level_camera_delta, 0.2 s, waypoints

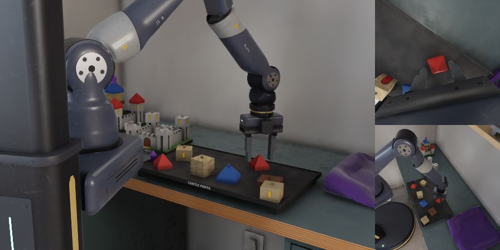R 207 406 1228, 0 100 0, 97 0 23, 56. Base. Camera 1202, 0 25 97, 100 -1 0

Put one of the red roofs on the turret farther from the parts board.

R500510500500500500500 B500500500
